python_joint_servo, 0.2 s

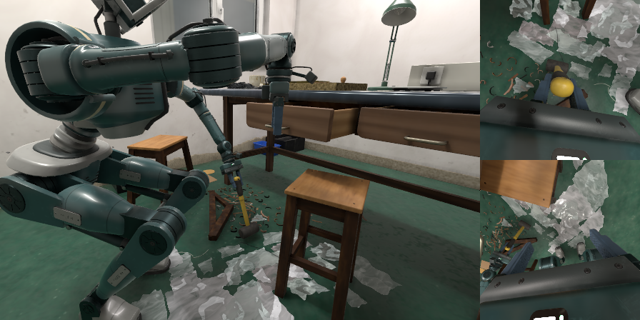R joints 94 10 -80 79 -88 101 -111, 481 6 662, 0 0 -100, 0 -100 0, 110. L joints 21 78 -78 89 144 -14 -100, 328 419 290, 39 -37 -84, -76 -64 -7, 33. Torso joints 15. Camera 439 -648 768, -9 95 -31, 100 10 1
right.servo_j([1.637, 0.173, -1.403, 1.375, -1.540, 1.759, -1.931])
right.gripper.move(0.110)
left.servo_j([0.361, 1.370, -1.354, 1.552, 2.506, -0.247, -1.743])
left.gripper.move(0.033)
torso.move(0.015)

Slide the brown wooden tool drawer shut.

right.servo_j([1.637, 0.174, -1.403, 1.376, -1.541, 1.759, -1.931])
left.servo_j([0.373, 1.351, -1.370, 1.561, 2.480, -0.221, -1.712])
left.gripper.move(0.000)
